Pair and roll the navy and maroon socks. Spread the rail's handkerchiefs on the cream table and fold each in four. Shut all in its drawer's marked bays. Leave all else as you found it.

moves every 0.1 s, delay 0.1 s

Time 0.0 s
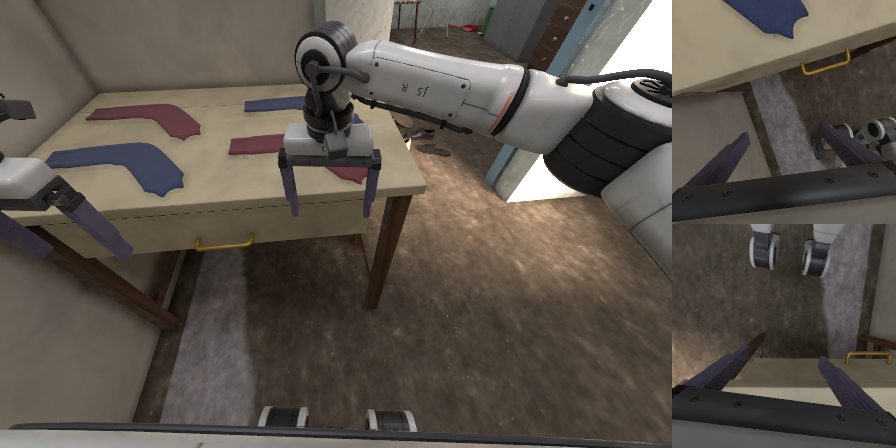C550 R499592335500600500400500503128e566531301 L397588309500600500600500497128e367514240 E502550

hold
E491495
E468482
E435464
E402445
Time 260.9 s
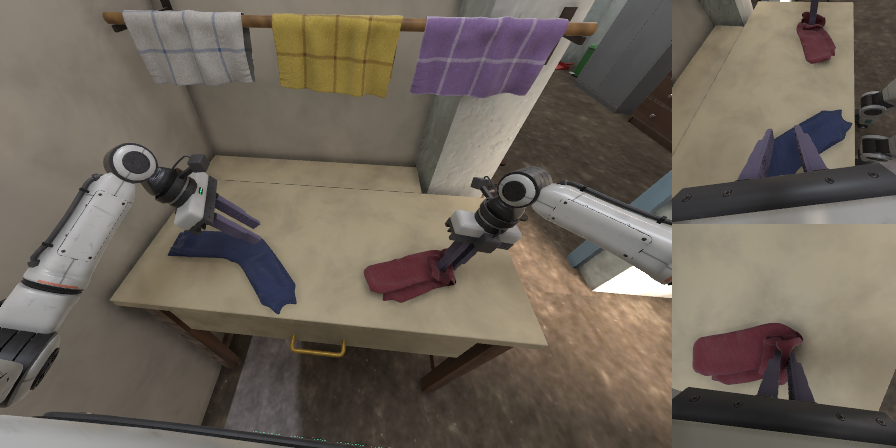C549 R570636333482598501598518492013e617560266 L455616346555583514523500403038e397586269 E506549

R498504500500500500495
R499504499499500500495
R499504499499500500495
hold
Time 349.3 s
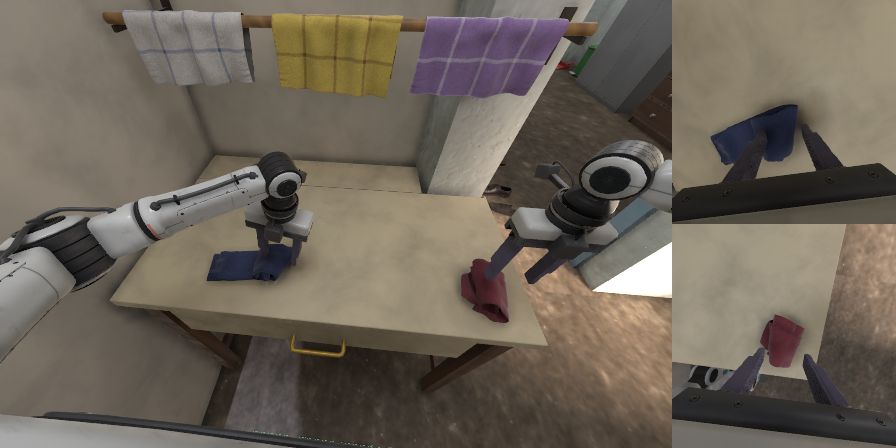C549 R590615314499600500599501489071e631535252 L467633338483599504596517479063e414567296 E506549

L497506501
hold
hold
hold
hold
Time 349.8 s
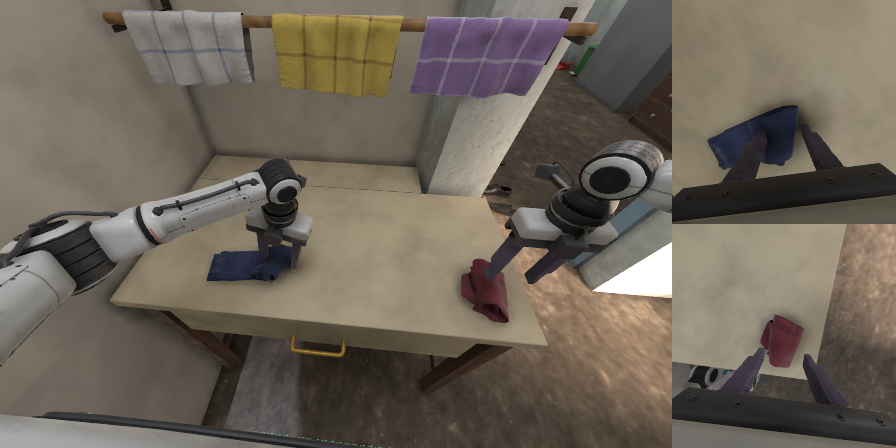C549 R590615314499600500599501489071e631535252 L466635338483598504596517479063e413568296 E506549

L500501500
L500502500
L500503500
L500504500
L500504500
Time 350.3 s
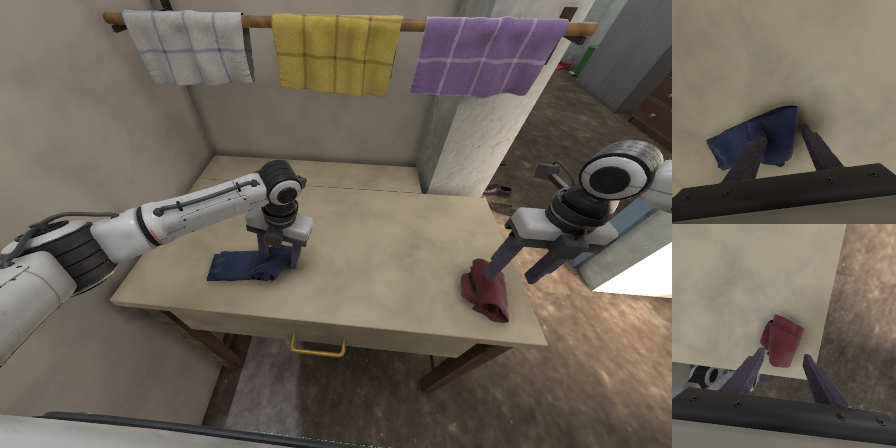C549 R590615314499600500599501489071e631535252 L466636338483598504596517479063e413568296 E506549

L500504500
L500504500
L500504500
L500500500
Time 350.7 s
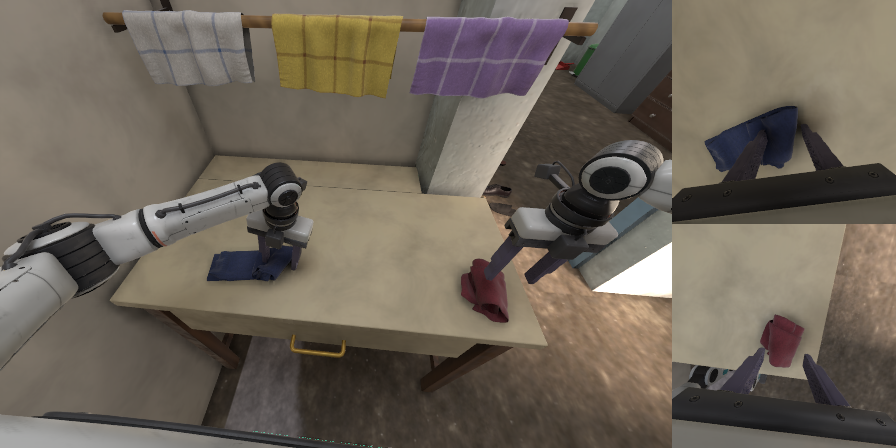C549 R590615314499600500599501489071e631535252 L466637338483598504596518479063e414569296 E506549

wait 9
L500501500500500500484
L498501501
L495501501500500499468
L494501501
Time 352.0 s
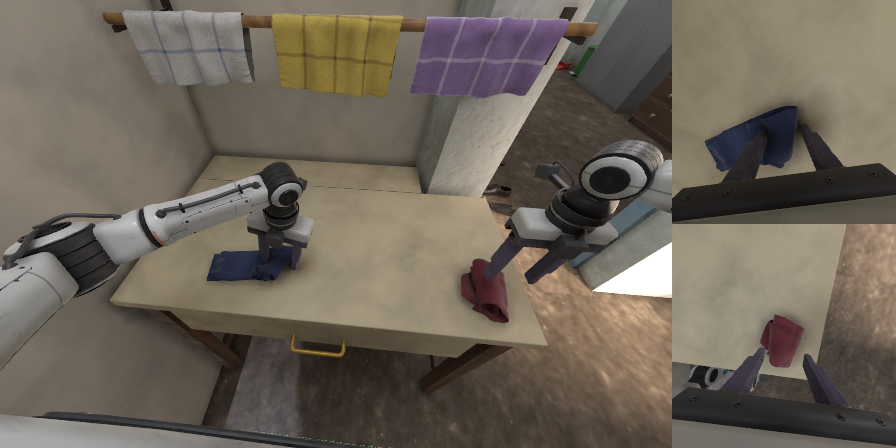C549 R590615314499600500599501489071e631535252 L466637338483598504596518479063e414569296 E506549

L494501501500500500460
L496502501499500500490
L495503501499500500490
L494503501500500500490
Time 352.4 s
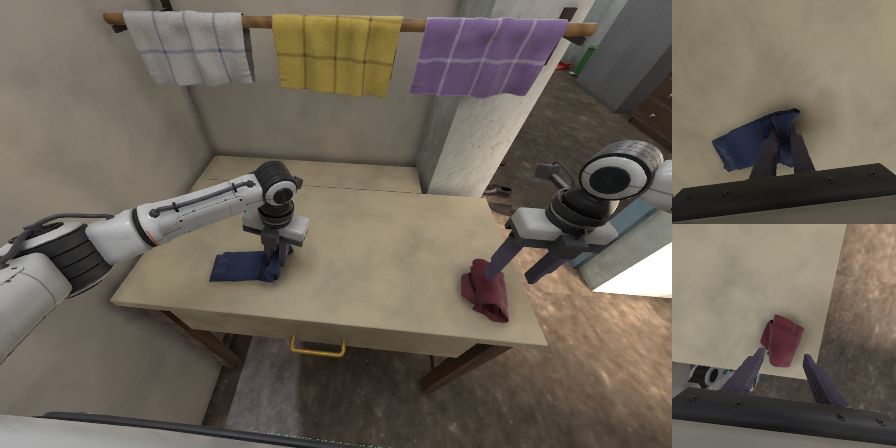C549 R590615314499600500599501489071e631535252 L464636339483598504596518479019e412568295 E506549

L494503501500500500490
L496503500500500500490
L497502500500500500490
L499503500500500499493
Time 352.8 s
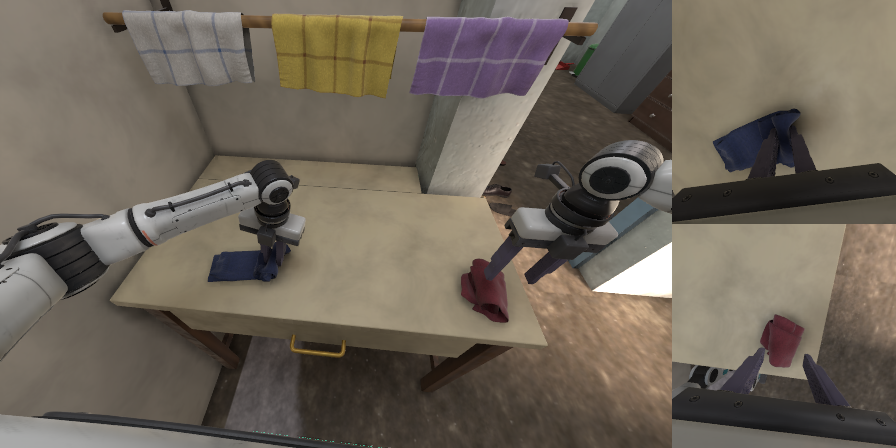C549 R590615314499600500599501489071e631535252 L462636339483598504596518479013e411568295 E506549

L500504500500500499493
L499503500500500500491
L499503500500500500493
L500504500499500500494
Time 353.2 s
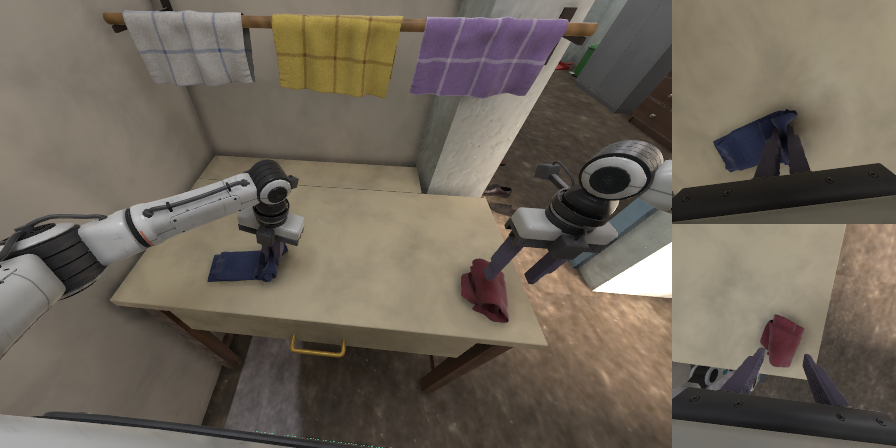C549 R590615314499600500599501489071e631535252 L462636339483598504596517479012e410568295 E506549

L500504500499500500494
L499503500500500500494
L499504500500500500494
L500504500500500500494
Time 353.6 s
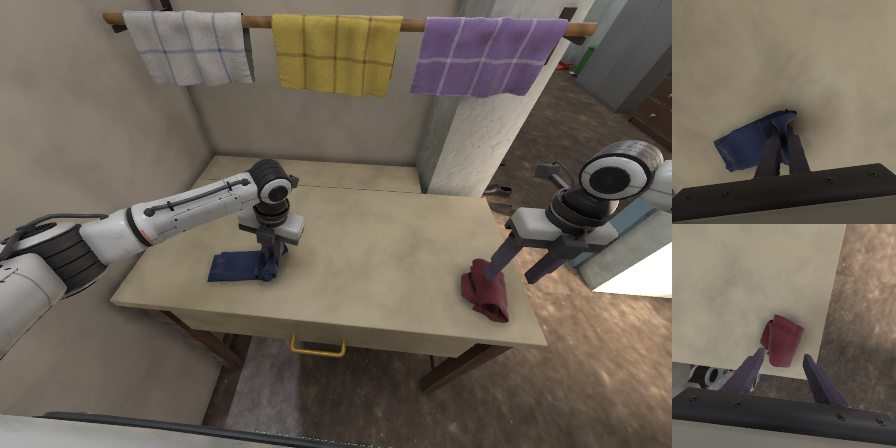C549 R590615314499600500599501489071e631535252 L461636339483598504596517478011e411568295 E506549

L500504500500500500494
L500504500500500500494
hold
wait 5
L509502499500499497500
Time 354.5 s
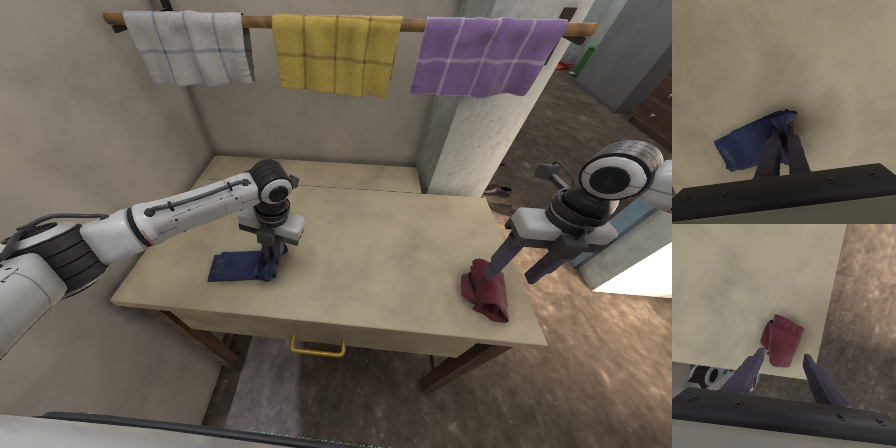C549 R590615314499600500599501489071e631535252 L462636339483598504596518478011e411568295 E506549

L518500498499498496500
L525501496499499497500
L529501496
L532502495500500498500
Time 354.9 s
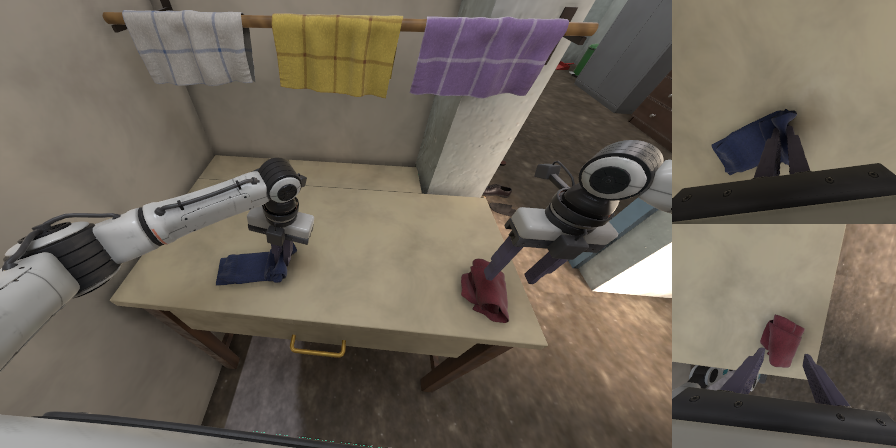C549 R590615314499600500599501489071e631535252 L469636338486599503597514480011e414569296 E506549

L534501494
L536501493499501499500
L538502493
L539502493500501499500e529500505
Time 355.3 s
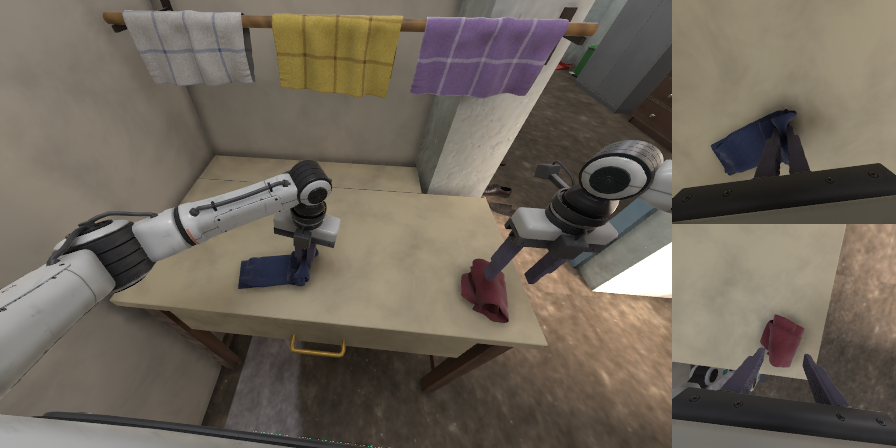C549 R590615314500600500599501489071e631535252 L484636336487599502597513479011e425570298 E506549

L539501492500502498500
L539501492
L539501492500501499500
L538501492500501499500
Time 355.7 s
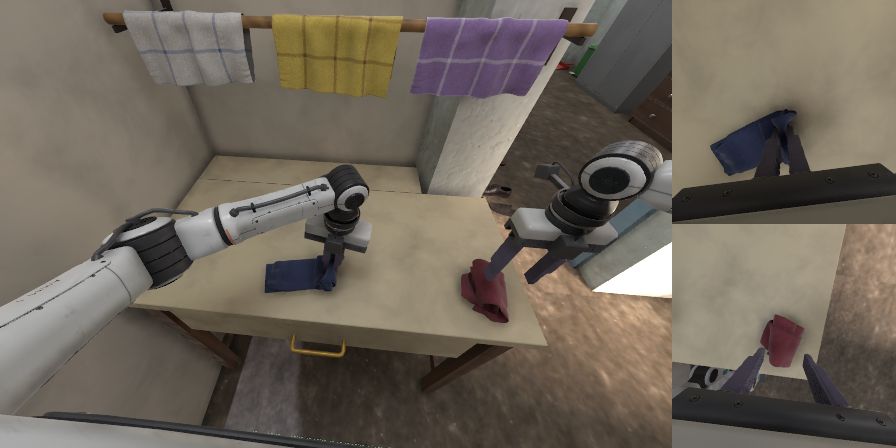C549 R590615314500600500599500489071e631535252 L500636332488599502597512477011e438571300 E506549

L536502492
L533501492500501499500
L530501493
L527501494500501498500
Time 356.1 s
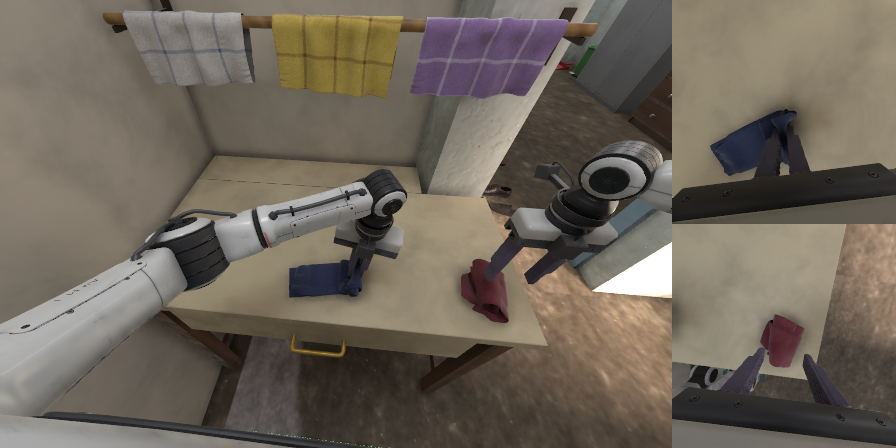C549 R590615314500600500599500489071e631535252 L515636329489599502596511476011e452570299 E506549

L522501495
L513501497
hold
hold
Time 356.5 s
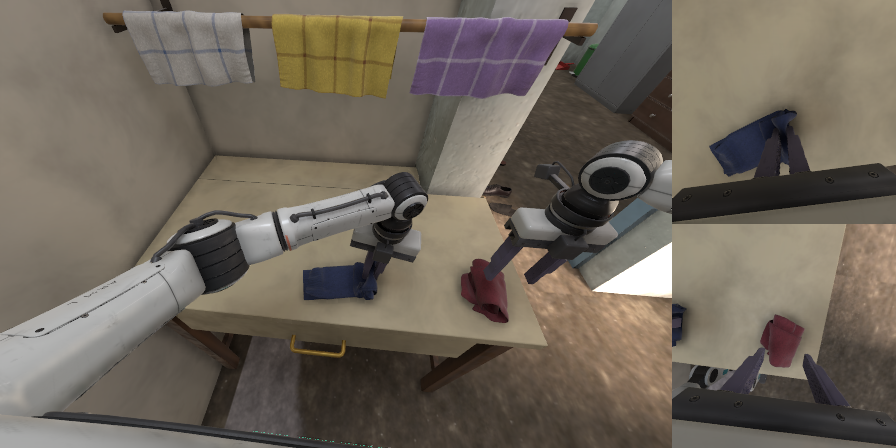C549 R590615314499600500599501489071e631535252 L522636327490599502596510476011e459570298 E506549

hold
hold
L501498500499500495500
L500494500498499491500
L498492500497499488500e472504504
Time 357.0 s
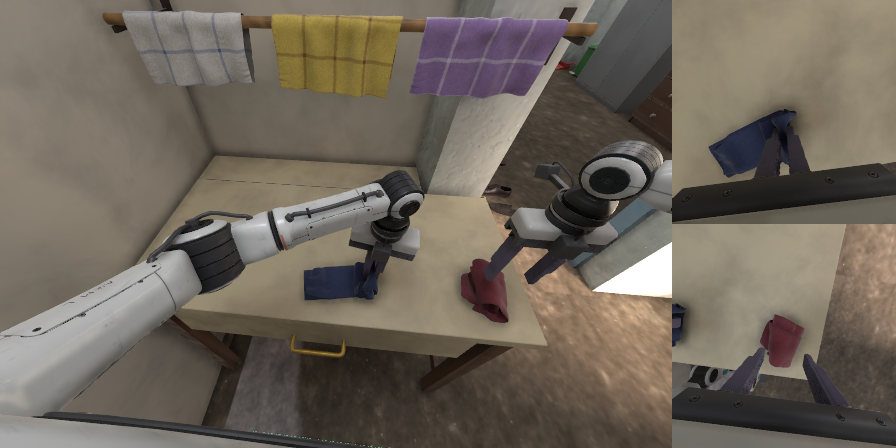C549 R590615314499600500599501489071e631535252 L522635327495600502597506476011e457570298 E506549

L496490501497498487500
L493490502497497487500
L491491502497496488500
L488492502497496488500
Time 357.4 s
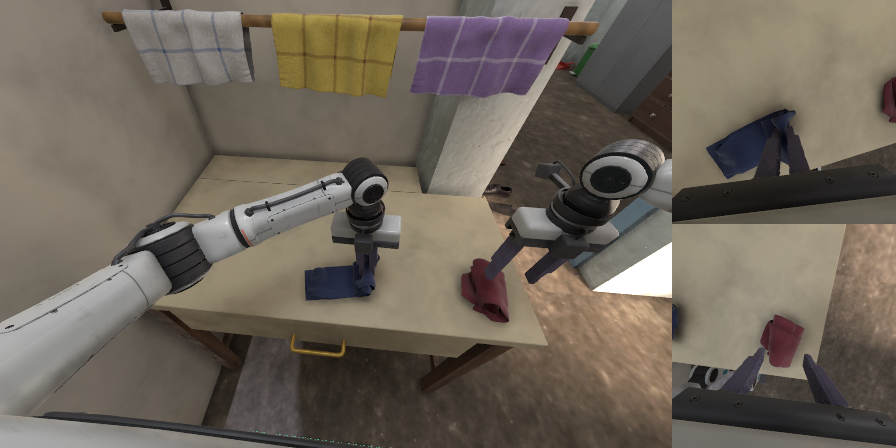C549 R590615314499600500599501489071e631535252 L520630328514599498597486479011e445572299 E506549

L487494503497496487500
L486498502498496486500
L486501502498496486500
L486503502498496486500
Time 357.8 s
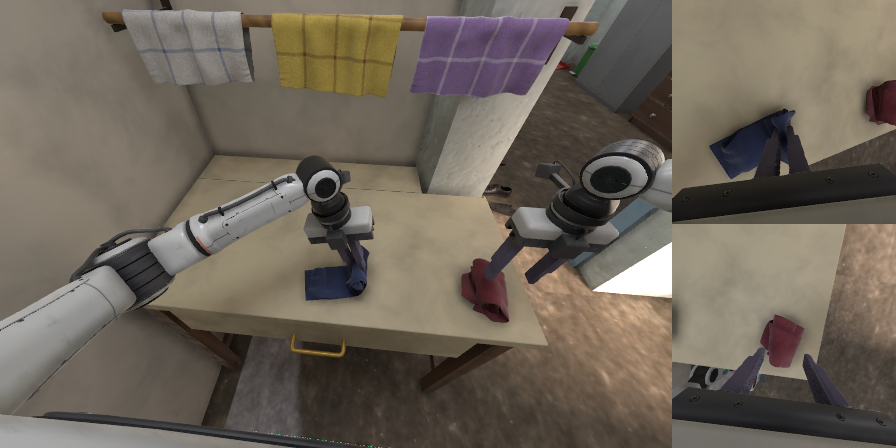C549 R590615314499600500599501489071e631535252 L514628328533594496593467486011e430577295 E506549

L487504502498496486500
L488505501498496487500
L489505501499496487500
L491507501499497488500
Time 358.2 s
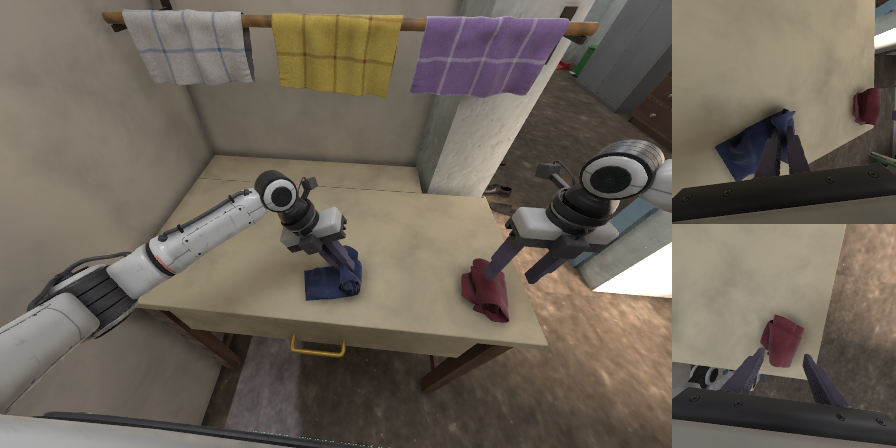C549 R590615314499600500599501489071e631535252 L509630329552585496585448493011e417582287 E506549

L493508501499498489500
L494508501499498490500
L495507500500498492500
L497505500500499495500
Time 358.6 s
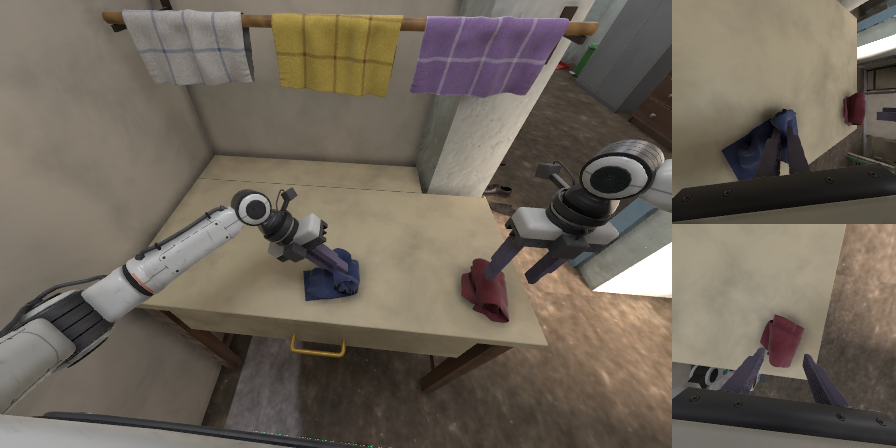C549 R590615314499600500599501489071e631535252 L505633330565576497576435496011e409587279 E506549

hold
hold
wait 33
L500501500500499501500
L499498497500495501500
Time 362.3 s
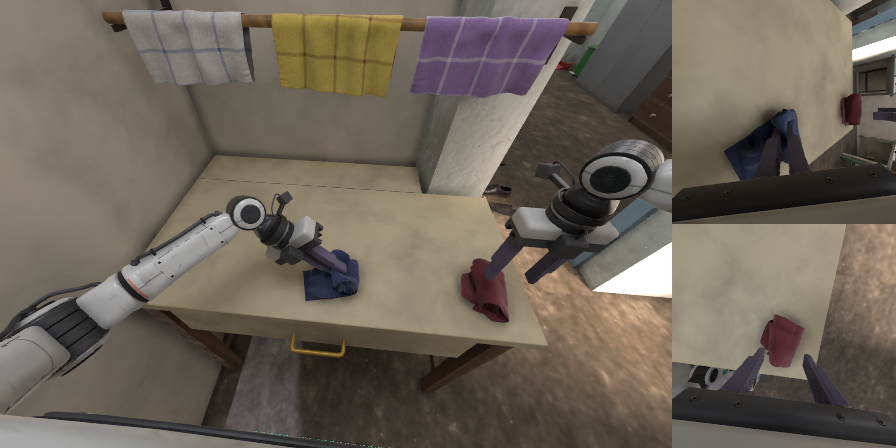C549 R590615314499600500599501489071e631535252 L505634330568574497574432496011e408588277 E506549

L497497494500491501500
L497500493500489501500
L499502493499490500500
L500502495
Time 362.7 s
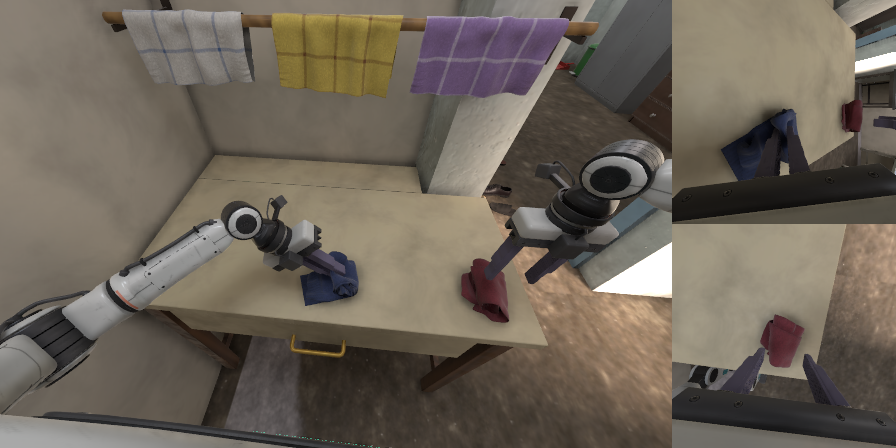C549 R590615314499600500599501489071e631535252 L504633328566575505575434505011e404588274 E506549

L500501498500498500500
hold
hold
L500501500
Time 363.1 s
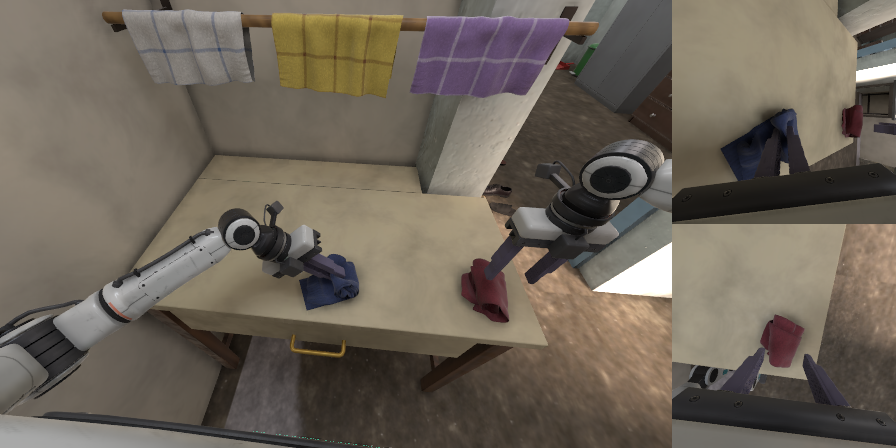C549 R590615314499600500599501489071e631535252 L504633326566575509574433508011e403589271 E506549

hold
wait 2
L501500500499500500506
L502499500499500500510
L502498500
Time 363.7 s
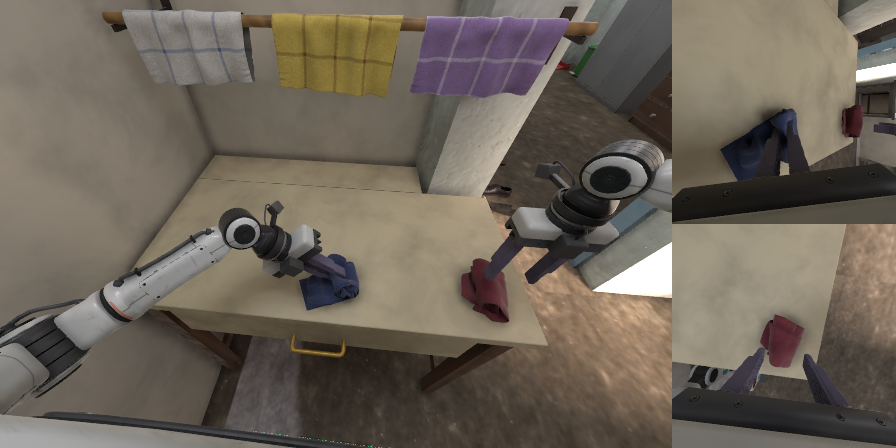C549 R590615314499600500599501489071e631535252 L504633327566575508574434509011e403589272 E506549

L503497500500500500522
L503496501
L503495501500501499510
L503496501
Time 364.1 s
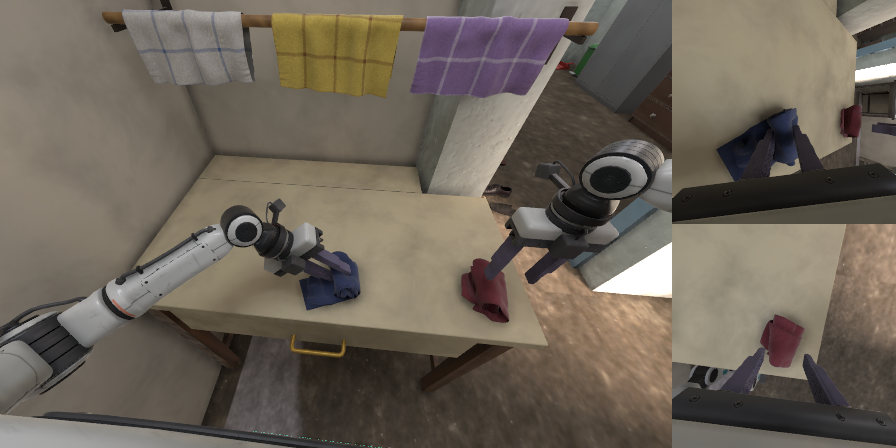C549 R590615314499600500599501489071e631535252 L505632327566575508574434509041e404589272 E506549

L502497501
hold
hold
L500500500
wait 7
L495496499499500502500
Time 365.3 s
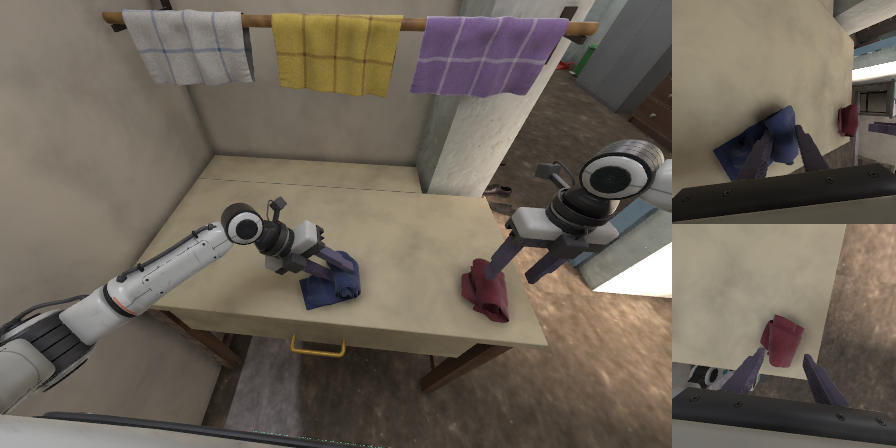C549 R590615314499600500599501489071e631535252 L506631327567574507574433508041e404589273 E506549

L490491499499500503500
L488488499500500503500
L488488498500500504500
L489488498499500505500
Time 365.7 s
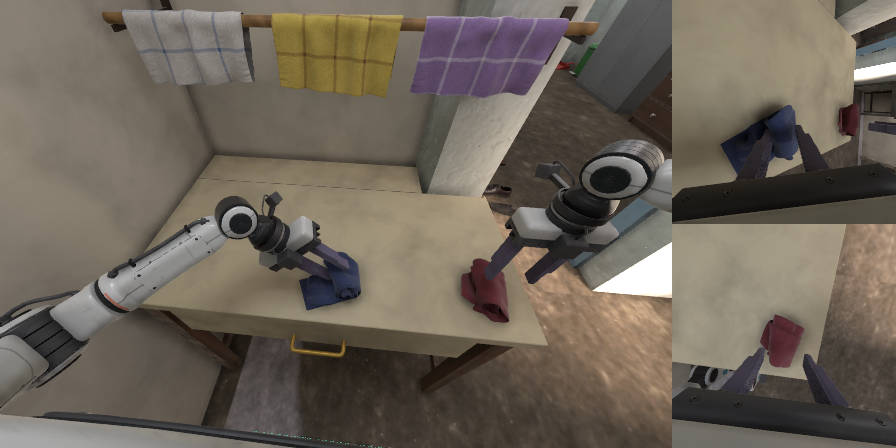C549 R590615314499600500599501489071e631535252 L503628326564577507576436509041e402587274 E506549

L491489499499500505503
L493493499499500509500
L496496499499501513506
L499497499498501516500
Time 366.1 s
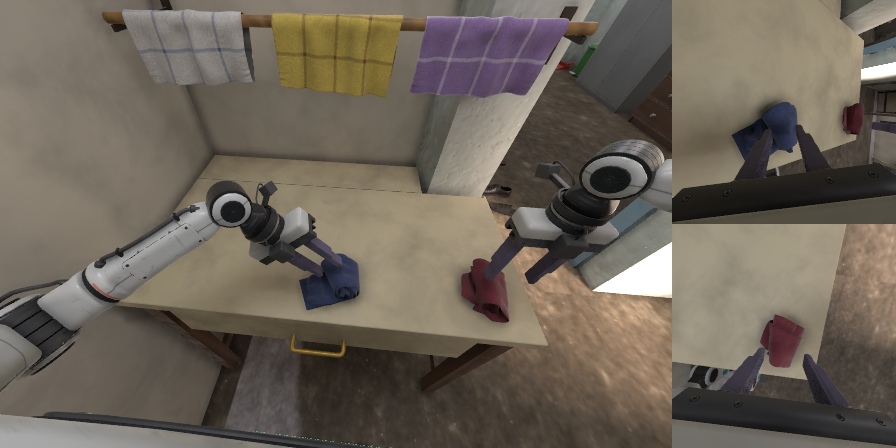C549 R590615314499600500599501489071e631535252 L498623326556583506582444509044e402583277 E506549

L500497500498501517504
L502497500498501518500
L505498499498501518503
L508498499498501518500
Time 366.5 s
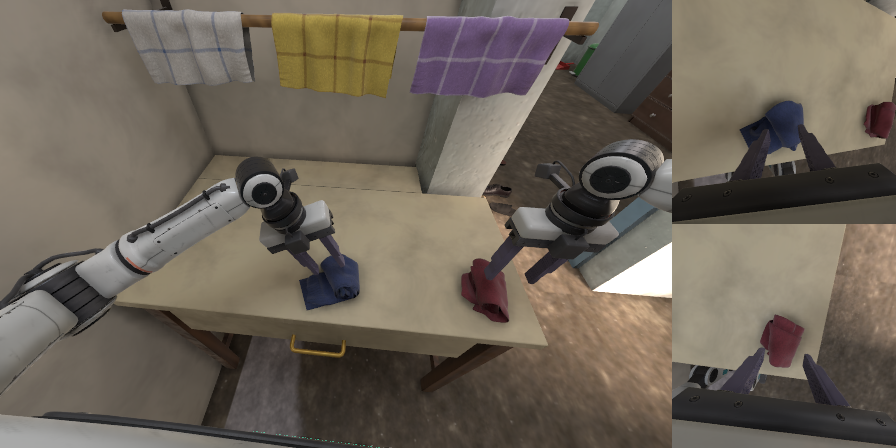C549 R590615314500600500599500489071e631535252 L498622326533594503594466509051e412579288 E506549

L510498500499501518503
L512498500499501516500e541482520
L514499500498501515503e540478518
L515499501498502514500e540476516
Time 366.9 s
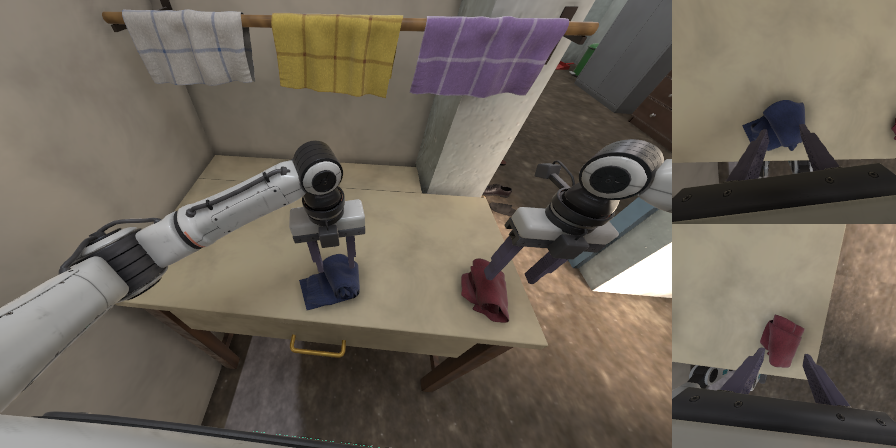C549 R590615314500600500599500489071e631535252 L503621325507600501599493508057e430572298 E506549

L516499501499501513500e539476512
L516498501500501511500e536477508
L514499500500501509500e531480505
L508500500500500505500e518487503
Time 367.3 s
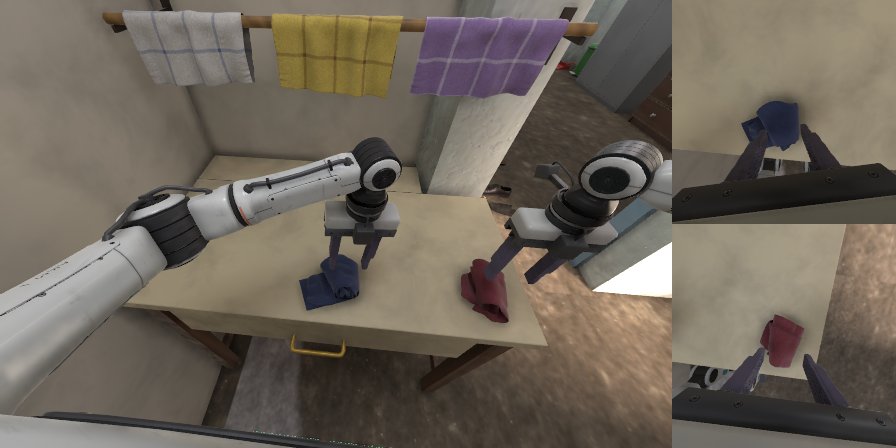C549 R590615314500600500599501489071e631535252 L509621326487599499599513506060e447562303 E506549

Le505496501
hold
L500500500
L500502500500500499503
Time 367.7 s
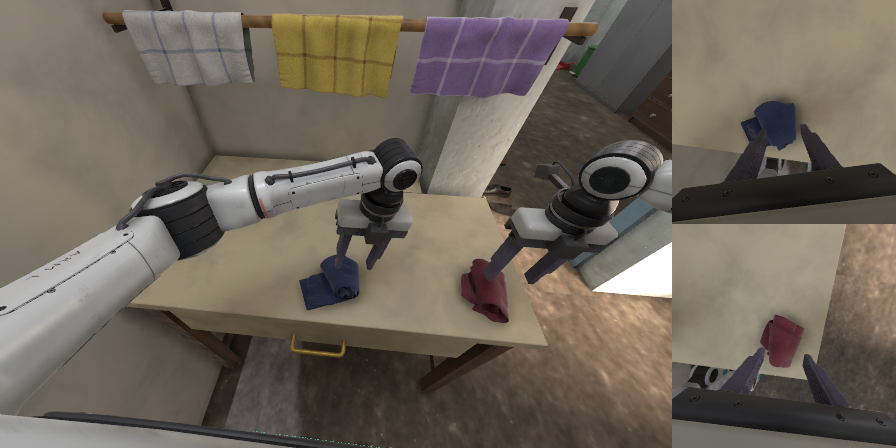C549 R590615314499600500599501489071e631535252 L511621326482598499598518506060e452559304 E506549

L500512501500499500500
L499523501500497500500
L498527501500496499500
L497525501500496499500
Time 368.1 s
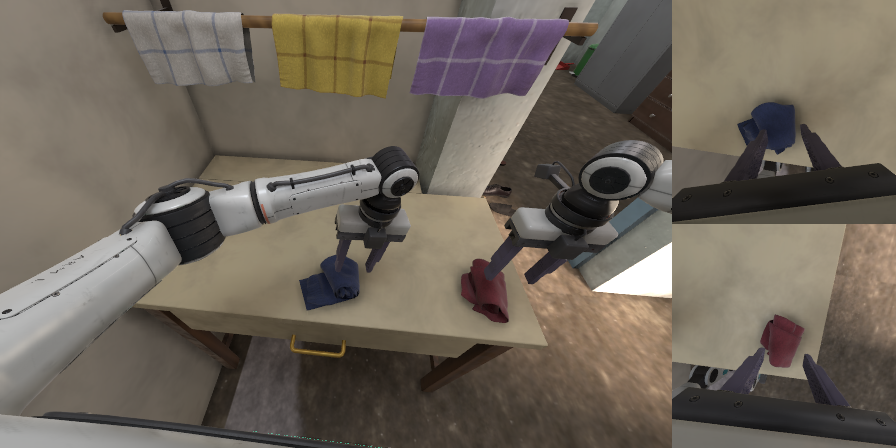C549 R590615314499600500599501489071e631535252 L511626326482598498598518508060e452561303 E506549

L496519500500497500500
L496512500
L497506500
hold
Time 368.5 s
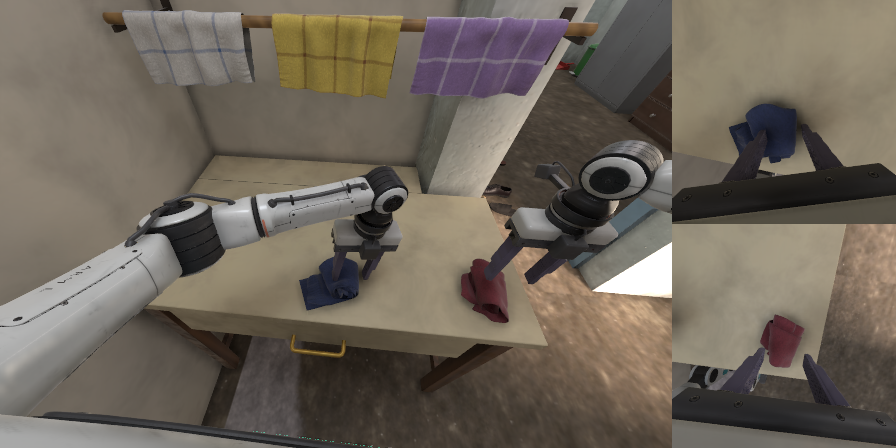C549 R590615314499600500599501489071e631535252 L510634326483598497598517513063e451565302 E506549

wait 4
L500501500
L500503500
L500504500
L500504500
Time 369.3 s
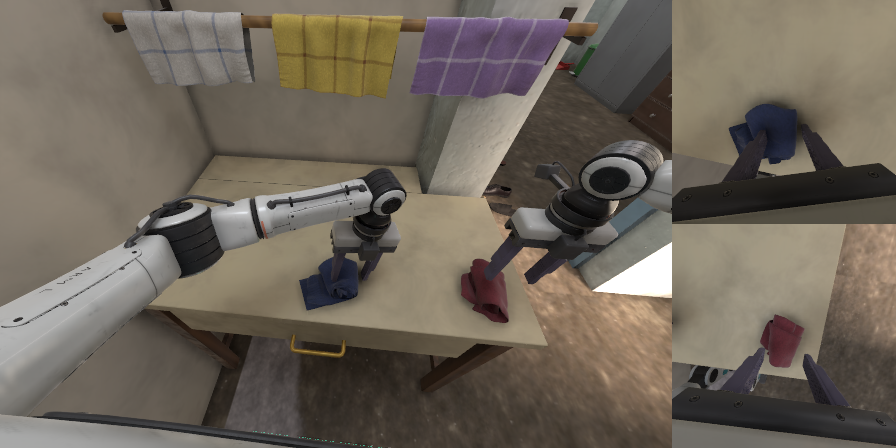C549 R590615314499600500599501489071e631535252 L509635326483598497598517513063e451566301 E506549

L500504500
L500505500
L500506500
L500507500
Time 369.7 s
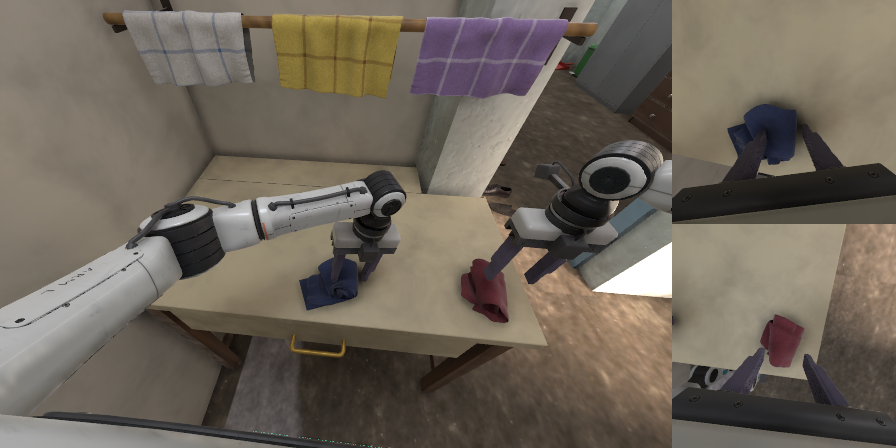C549 R590615314499600500599501489071e631535252 L510636326483598497598518513063e451566301 E506549

L500500500
hold
hold
hold
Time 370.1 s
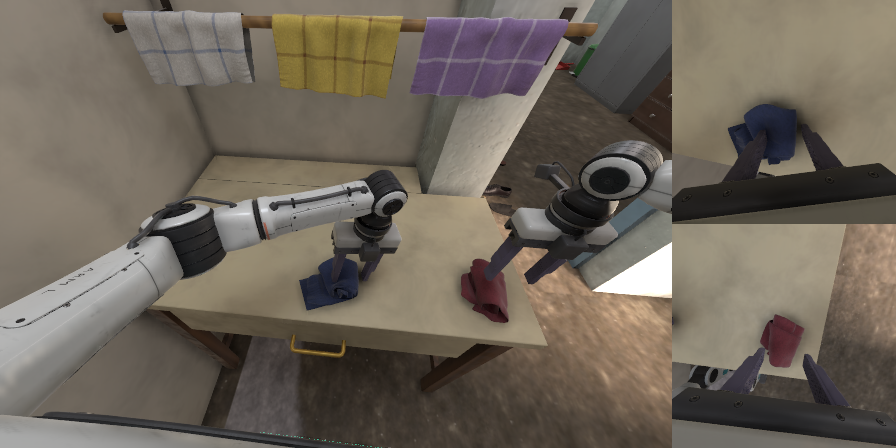C549 R590615314499600500599501489071e631535252 L510636326482598497598518513063e451566301 E506549

hold
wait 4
L499502500500500499484
L497502500
L495502500500500500468
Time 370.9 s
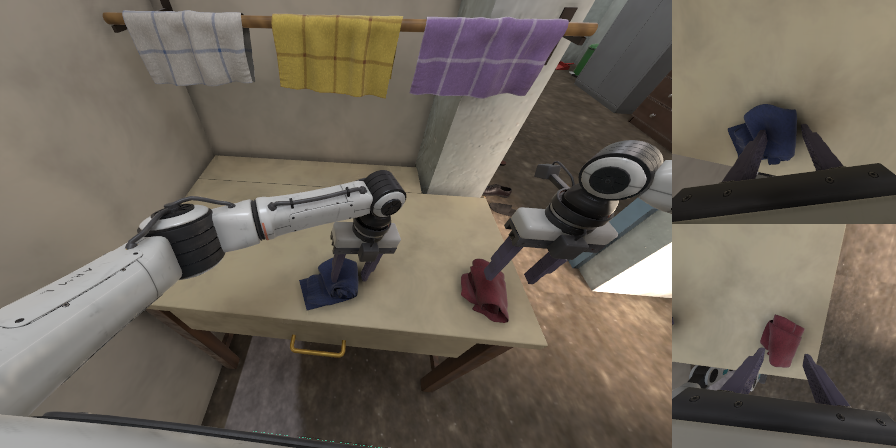C549 R590615314499600500599501489071e631535252 L509636326483598497598517512063e451566301 E506549

L495502499
L495501499500500499460
L495501499500500499490
L494503499500500500490
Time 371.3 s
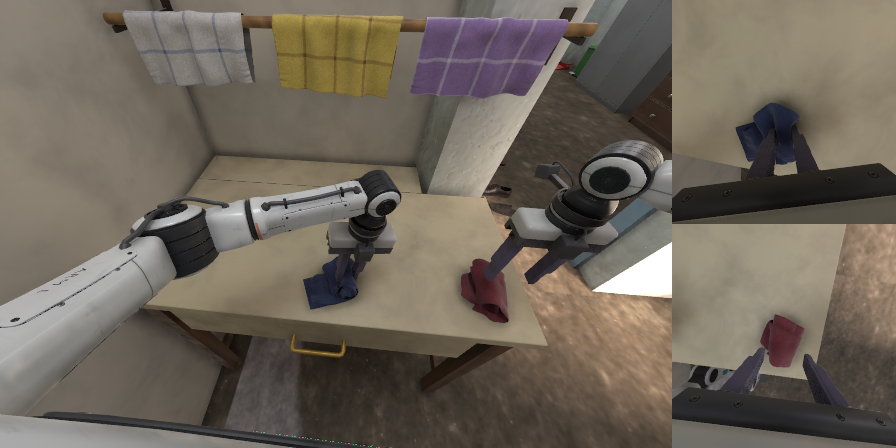C549 R590615314499600500599501489071e631535252 L507635326483599498598517512025e449566302 E506549

L494504499500500500490
L493504499500500500490
L495502500500500500490
L498503500500500500491
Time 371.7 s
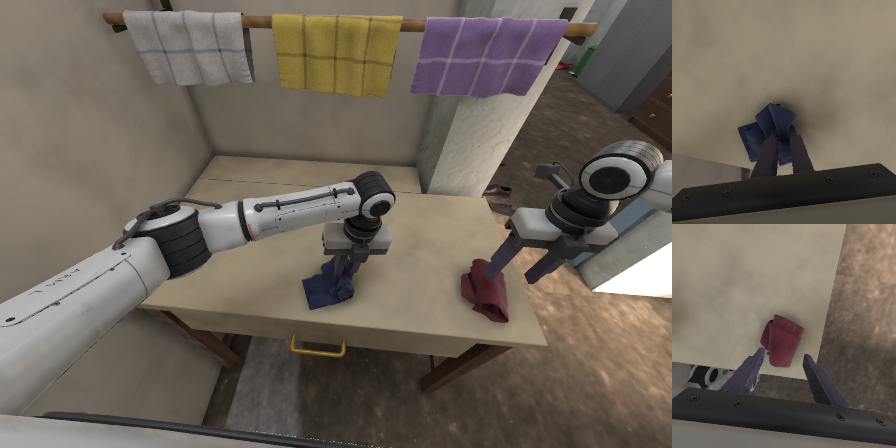C549 R590615314499600500599501489071e631535252 L505636326483599498598517512017e446567302 E506549

L499503500500500500491
L499502500500499500490
L499502500500499500490
L499503500500500500490
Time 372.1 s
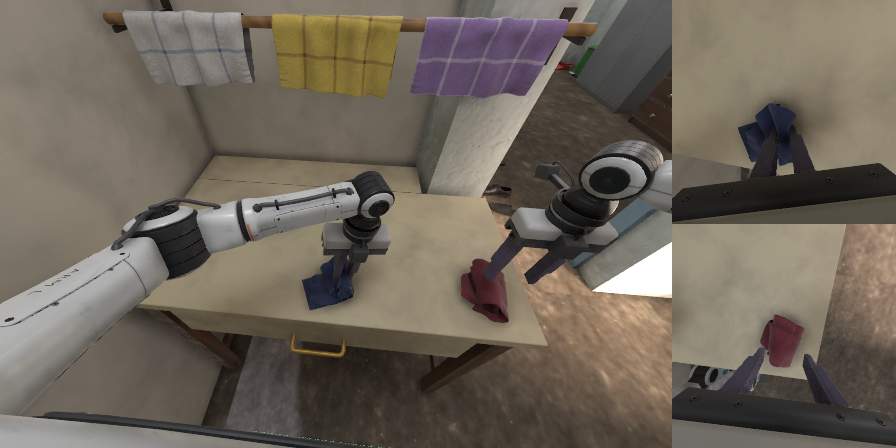C549 R590615314499600500599501489071e631535252 L505636326483599498598517513014e446567302 E506549

L499503500500500500493
L499503500500500501493
L499503500499500501493
hold
L499502500500500500500
